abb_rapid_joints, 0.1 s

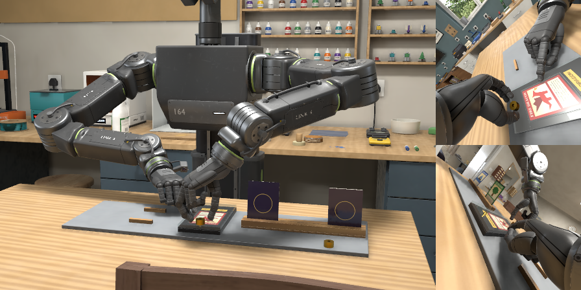R joints 60 29 -93 115 1 -46 69, 458 85 5, 32 33 -89, 63 63 45, 0, tips 28 65 79, 24 92 102, 4 34 54, -8 32 50, -19 31 46. L joints 90 49 -103 90 110 -45 -36, 550 167 42, -1 2 -100, -39 92 2, 26, tips 12 -20 104, 20 -59 105, 6 -58 105, -8 -33 55, -18 -33 50. Torso joints 678. Base. Camera 1484 536 354, -93 -33 -17, -34 94 0
T_ROB_R: MoveAbsJ [59.6,28.6,-92.7,114.8,1.1,-46.3,69.4], vmax, fine, tool0;
T_ROB_R: g_MoveTo 0.0;
T_ROB_R: Set_thumb [27.7,65.5,79.5];
T_ROB_R: Set_index [24.4,91.8,102.0];
T_ROB_R: Set_middle [4.3,34.0,53.8];
T_ROB_R: Set_ring [-8.0,31.9,49.7];
T_ROB_R: Set_little [-18.6,31.2,46.0];
T_ROB_L: MoveAbsJ [89.7,48.9,-103.4,90.5,110.1,-45.3,-35.9], vmax, fine, tool0;
T_ROB_L: g_MoveTo 26.2;
T_ROB_L: Set_thumb [12.3,-19.8,104.5];
T_ROB_L: Set_index [19.5,-58.8,104.9];
T_ROB_L: Set_middle [5.7,-58.4,105.1];
T_ROB_L: Set_ring [-8.0,-33.4,55.1];
T_ROB_L: Set_little [-17.7,-32.6,50.2];
Set_torso [678.3];
Set_base [0.0,0.0,0.0];

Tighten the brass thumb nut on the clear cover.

T_ROB_R: MoveAbsJ [60.3,28.0,-93.1,114.0,2.8,-47.0,68.9], vmax, fine, tool0;
T_ROB_R: Set_thumb [27.3,66.1,79.1];
T_ROB_R: Set_index [21.6,82.8,105.0];
T_ROB_R: Set_middle [4.3,34.0,53.7];
T_ROB_R: Set_ring [-8.2,31.4,50.4];
T_ROB_R: Set_little [-18.5,31.2,45.9];
T_ROB_L: MoveAbsJ [96.7,50.5,-112.9,101.8,80.6,-36.5,16.4], vmax, fine, tool0;
T_ROB_L: g_MoveTo 25.7;
T_ROB_L: Set_thumb [12.0,-20.2,104.4];
T_ROB_L: Set_index [19.5,-58.9,104.9];
T_ROB_L: Set_middle [5.6,-58.4,104.8];
T_ROB_L: Set_little [-17.5,-32.6,50.3];
Set_torso [676.6];
Set_base [-0.1,0.1,0.0];
